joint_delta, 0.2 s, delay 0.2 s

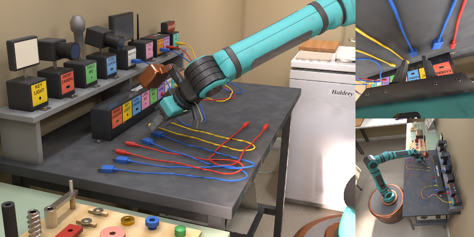R joints -35 -2 116 -50 50 85, 656 254 36, 64 -27 -72, 38 92 0, 38. Camera 211 1380 463, 31 -89 -32, -94 -33 1

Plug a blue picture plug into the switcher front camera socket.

R500507515486486521500
